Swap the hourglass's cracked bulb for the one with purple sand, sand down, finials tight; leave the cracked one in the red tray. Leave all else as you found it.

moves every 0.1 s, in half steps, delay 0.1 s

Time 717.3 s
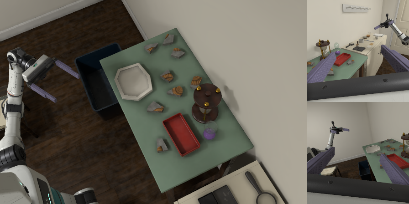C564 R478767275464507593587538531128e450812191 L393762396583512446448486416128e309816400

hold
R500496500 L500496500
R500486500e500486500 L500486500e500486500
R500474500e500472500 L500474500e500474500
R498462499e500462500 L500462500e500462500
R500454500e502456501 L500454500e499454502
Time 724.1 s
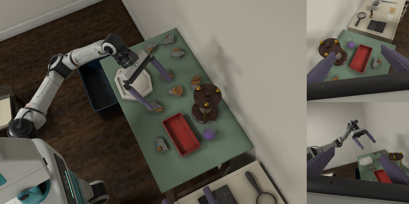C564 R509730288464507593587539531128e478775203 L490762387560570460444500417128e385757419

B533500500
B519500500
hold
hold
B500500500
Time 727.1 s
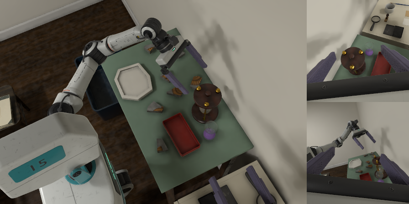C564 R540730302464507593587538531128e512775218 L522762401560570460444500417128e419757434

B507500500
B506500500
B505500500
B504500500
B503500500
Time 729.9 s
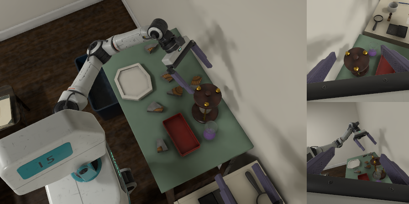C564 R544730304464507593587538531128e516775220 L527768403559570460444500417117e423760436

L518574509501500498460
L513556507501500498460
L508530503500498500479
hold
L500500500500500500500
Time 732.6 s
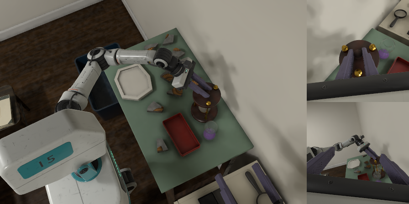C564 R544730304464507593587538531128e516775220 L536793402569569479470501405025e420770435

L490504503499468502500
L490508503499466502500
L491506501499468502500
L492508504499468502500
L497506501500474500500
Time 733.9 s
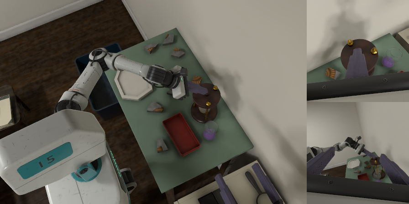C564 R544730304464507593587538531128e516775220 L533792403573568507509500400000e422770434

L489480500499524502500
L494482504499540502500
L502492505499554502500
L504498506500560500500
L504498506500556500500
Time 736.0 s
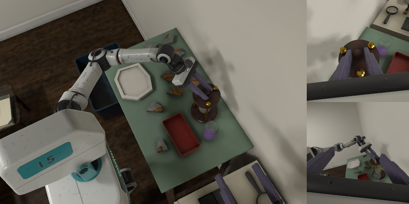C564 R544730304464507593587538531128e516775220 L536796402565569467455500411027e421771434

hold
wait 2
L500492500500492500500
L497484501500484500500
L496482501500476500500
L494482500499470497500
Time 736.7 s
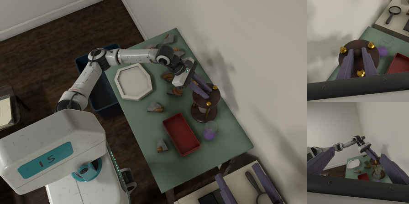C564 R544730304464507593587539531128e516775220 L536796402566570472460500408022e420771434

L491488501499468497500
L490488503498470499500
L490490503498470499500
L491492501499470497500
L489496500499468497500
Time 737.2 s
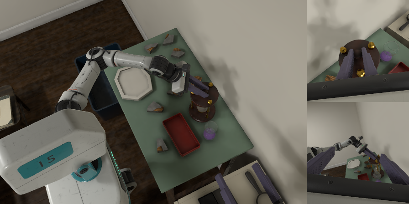C564 R544730304464507593587538531128e516775220 L534794403572569492489500401022e419770435

L489494502500468500500
L489494502500470500500
L489496500498470499500
L489498502498468499500
L489500502501468498500
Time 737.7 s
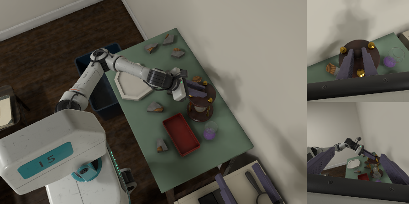C564 R544730304464507593587538531128e516775220 L531794404571569514520500402022e424771433

L491506501501476498500
L492514499500484500500
L494508500500490500500
L496502499
hold
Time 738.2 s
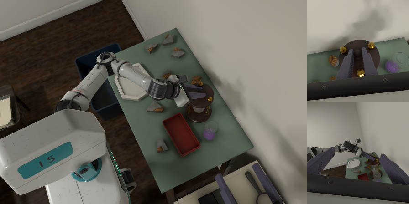C564 R544730304464507593587538531128e516775220 L529796404567569529540500408022e429773431

hold
L498496499500500500500
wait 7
L498500499500500500510
L498500499500500500507
hold
hold
hold
L500500500
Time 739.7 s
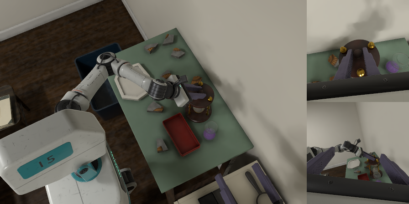C564 R544730304464507593587538531128e516775220 L529796404567569529540500408030e429773431

L498496499
L487474493501502503500
L478452490508510507500
L479446488525534526500
L482454491542560543500
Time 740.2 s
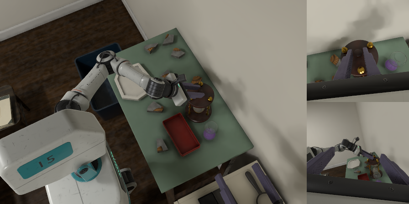C564 R544730304464507593587538531128e516775220 L527790403566569529537503407029e430771431

L487466493546574548500
L491476497544578550500
L492482497542582549500
L491484495539584546500
L489486494534588542500
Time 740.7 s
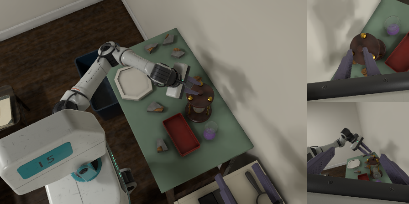C564 R544730304464507593587538531128e516775220 L523781401547586520454544423029e438753430

L489490494530590541500
L489500494526592539500e517462489
L489514494523594538500e512466491
L489520496517594536500e514482490
L489522494511596534500e515478488
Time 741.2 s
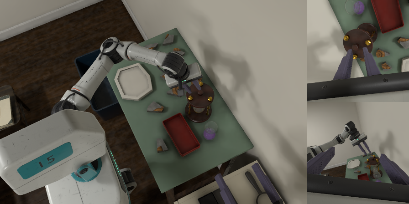C564 R544730304464507593587538531128e516775220 L520781400526596511404526501029e442745427

L491522495508598532500e518478485
L492520497504600529500e518480485
L491522497499600527500e521486484
L491520497496590522500e521486484
L496512499498554512500
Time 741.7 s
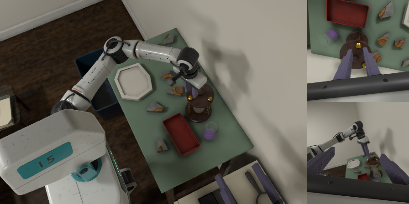C564 R544730304464507593587538531128e516775220 L517788399503600501441501581029e447740423

hold
hold
hold
L500522500500524500500
L498544499500548500500
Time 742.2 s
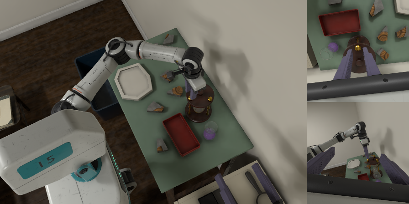C564 R544730304464507593587538531128e516775220 L517788399500600500454500589029e448739422

L497548501500554500500
L497540501500548500500
L500524500500528500500
hold
hold
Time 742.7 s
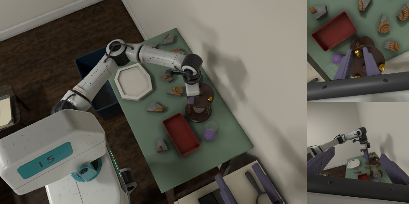C564 R544730304464507593587538531128e516775220 L516799399500600500494500600029e447745424

L500500500
L500500500500500500471
hold
hold
hold
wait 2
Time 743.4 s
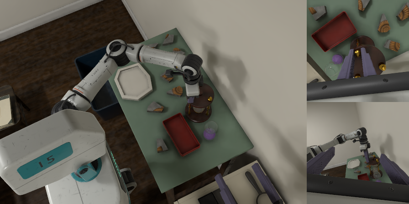C564 R544730304464507593587538531128e516775220 L516799398500600500494500600018e447745424

hold
L500504500
L500508500500498500500
L500508500500482500500
L500508500500464500500
L500508500500446500500
L500508500500438500500
L500508500500458500500
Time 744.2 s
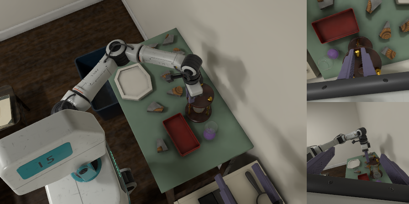C564 R544730304464507593587538531128e516775220 L516799398501600500464500593018e447745424

hold
hold
L500508500499454502500
L500506500499408502500
L499504502500392500500
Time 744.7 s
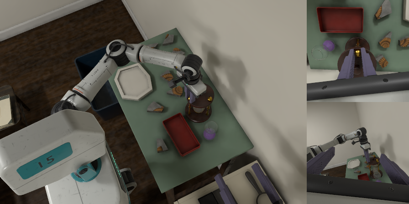C564 R544730304464507593587538531128e516775220 L517799398500600500433500574018e447745424

L499504502500390500500
L499502502500390500500e500494500
L499502502500390500500
L499502502500390500500
L499502502500392500500
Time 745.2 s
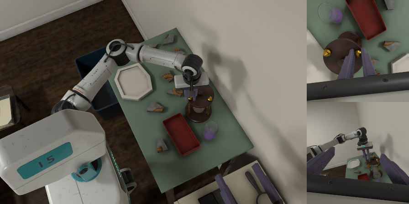C564 R544730304464507593587538531128e516775220 L517799398500600500405500470018e447744424

L499502502500392500500
L497502501500392500500
L497502501500392500500e497492501
L497502501500392500500
L497502501500392500500
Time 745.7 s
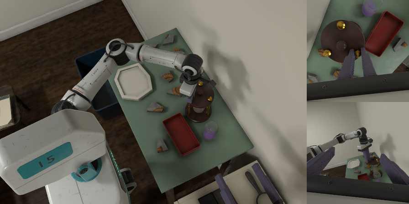C564 R544730304464507593587538531128e516775220 L517799398500600500466500406018e447743424

L498502499500392500500
L498502499499390502500
L498502499499392502500
L498502499500392500500
L498502499500392500500
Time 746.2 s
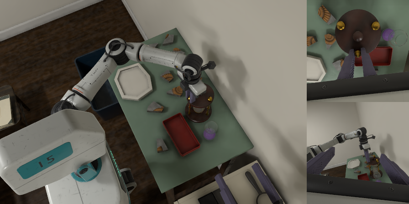C564 R544730304464507593587538531128e516775220 L517799399500600500564500423018e447743424

L498502499500392500500
L498502499500392500500e498490499
L498502499500392500500
L500502500498392499500
L500502500498394499500
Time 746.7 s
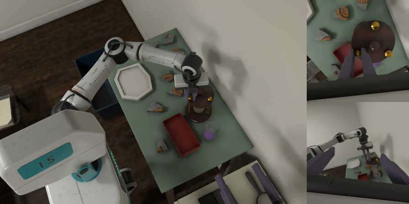C564 R544730304464507593587538531128e516775220 L517799399500600500597500526018e446741424

L500502500500400500500
L500502500500438500500
L500502500500478500500
hold
hold
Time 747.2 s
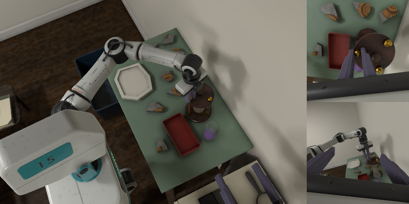C564 R544730304464507593587538531128e516775220 L517799399500600500573500568018e446741424

L500502500500502500510
L500502500500502500509
hold
hold
L500500500500508500500
L500500500500548500500
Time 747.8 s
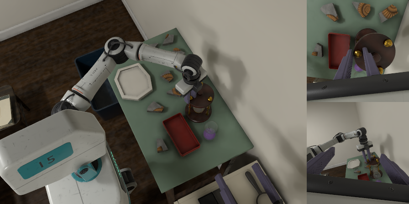C564 R544730304464507593587538531128e516775220 L516799399500600500574500568028e446741424

L500500500500594500500
L500498500500614500500
L500498500500616500500
L500500500500616500500
L500500500500616500500
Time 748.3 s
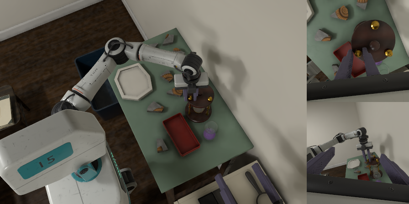C564 R544730304464507593587538531128e516775220 L516799399500600500600500493027e446742424

L501500498500616500500
L501500498500616500500
L500500500500618500500e500498500
L499500502500618500500
L499500502500616500500
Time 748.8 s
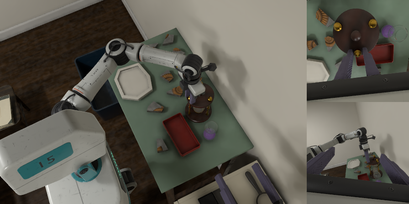C564 R544730304464507593587538531128e516775220 L516799398500600500537500407027e447743424

L500500500500616500500
L502500501500616500500
L500500500500616500500
L500500500500616500500
L500500500500616500500
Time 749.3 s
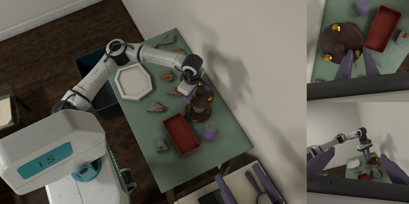C564 R544730304464507593587538531128e516775220 L517799399500600500433500426027e447744424

L500500500500616500500
L500500500500616500500
L500500500500618500500
L500500500499618502500e501494498
L500500500499616502500
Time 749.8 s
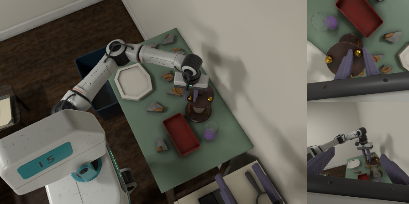C564 R544730304464507593587538531128e516775220 L516799399500600500404500528027e447745424

L502498501500616500500
L500500500500616500500
L500500500500608500500
L501500498500568500500
hold
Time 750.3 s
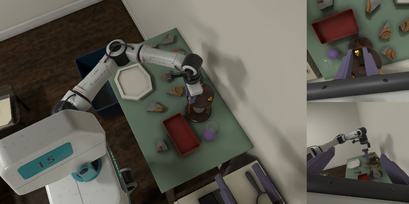C564 R544730304464507593587538531128e517775220 L517799399500600500486500599027e447745424

hold
hold
L499500502500500500473
hold
L500500500
hold
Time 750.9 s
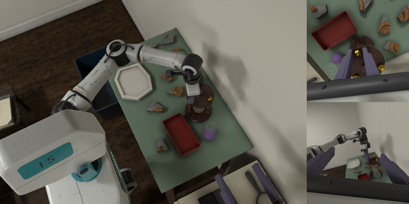C564 R544730304464507593587538531128e517775220 L517799399500600500490500600027e447745424

hold
hold
L500500500500474500500
L500500500500426500500
L500500500500394500500
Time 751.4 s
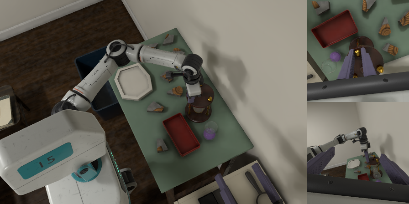C564 R544730304464507593587538531128e517775220 L517799398500600500474500597019e447745424

L500500500500384500500
L500500500500384500500
L500500500502384501500
L500500500502384501500e498490499
L500500500500384500500
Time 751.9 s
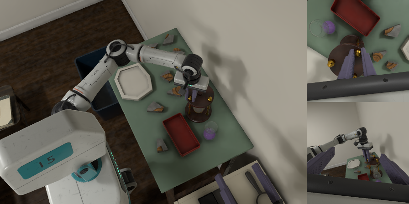C564 R544730304464507593587538531128e517775220 L517799398500600500402500521019e447745424

L500500500500382500500
L500500500500382500500
L500502500500384500500
L500502500500384500500
L500502500500384500500
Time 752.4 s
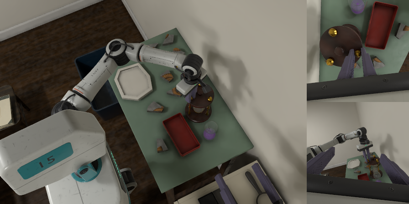C564 R544730304464507593587538531128e517775220 L517799398500600500448500415019e447743424

L500502500500384500500
L500502500500384500500
L498502499500382500500
L498502499500382500500
L500502500500384500500e497492501
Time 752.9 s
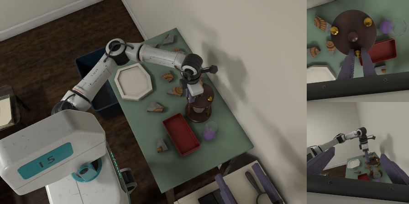C564 R544730304464507593587538531128e517775220 L517799399500600500544500410019e447743424

L500502500500384500500
L500502500500384500500
L500502500500384500500
L500502500500382500500
L500502500500382500500
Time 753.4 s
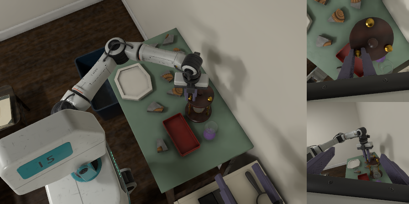C564 R544730304464507593587538531128e516775220 L517799399500600500600500500019e446742424

L500502500500384500500
L500502500500410500500
L500502500500458500500
L500502500500490500500
hold
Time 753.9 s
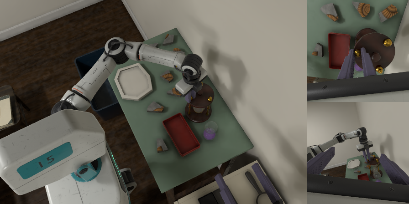C564 R544730304464507593587538531128e516775220 L517799399500600500573500568019e446741424

hold
L500502500500500500510
L500502500500502500508
L500502500500502500500
hold
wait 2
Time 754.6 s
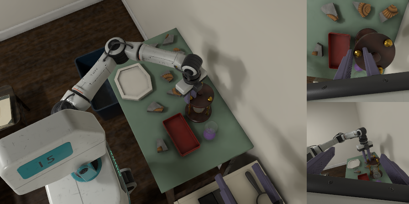C564 R544730304464507593587538531128e516775220 L517799398500600500573500568026e446741424

L500500500500526500500
L500500500500574500500
L500500500500606500500e503498499
L500500500500616500500
L500498500500618500500
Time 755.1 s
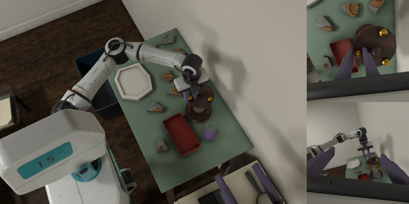C564 R544730304464507593587538531128e516775220 L517799399500600500596500526027e446741424

L500500500500616500500
L500500500500616500500
L500500500500616500500
L500500500500616500500
L500500500500616500500
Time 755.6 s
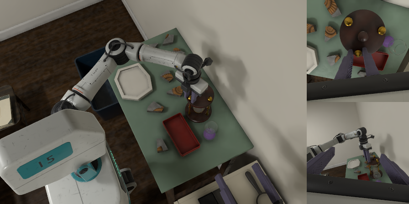C564 R544730304464507593587538531128e516775220 L516799398500600500557500418027e447743424

L500500500500618500500
L500500500500618500500
L500500500498616499500
L500500500498616499500
L500500500500616500500e503496499
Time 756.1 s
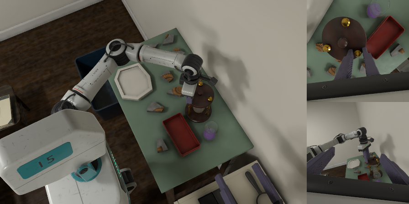C564 R544730304464507593587538531128e516775220 L516799398500600500461500408027e447744424

L500500500500616500500
L500500500500616500500
L500502500500616500500
L502500501500616500500
L500498500500616500500
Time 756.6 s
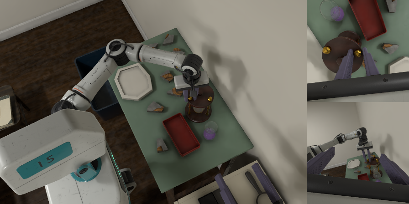C564 R544730304464507593587538531128e516775220 L516799399500600500400500494027e447744424

L500498500500618500500
L500500500500618500500
L500500500500616500500
L500500500500616500500
L500500500500590500500
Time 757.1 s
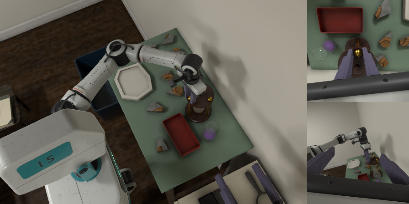C564 R544730304464507593587538531128e516775220 L517799399500600500451500587027e447745424

L500500500500542500500
hold
hold
L500500500502500501473
hold
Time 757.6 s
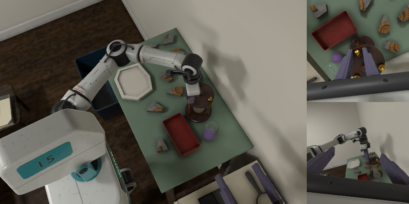C564 R544730304464507593587538531128e516775220 L517799399500600500490500600027e447745424

hold
hold
L500500500500492500500
L500500500500450500500
L500500500500406500500e496492501
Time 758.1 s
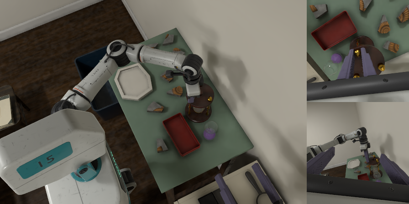C564 R544730304464507593587538531128e516775220 L517799399500600500483500598019e447745424

L500500500500388500500
L500500500500384500500
L500500500501382498500
L500500500500382500500
L500500500500384500500
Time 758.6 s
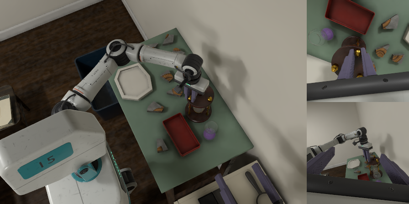C564 R544730304464507593587538531128e517775220 L517798399500600500405500531019e447744424

L500502500500384500500
L500502500500384500500
L500502500500384500500
L500502500500384500500
L500502500500384500500
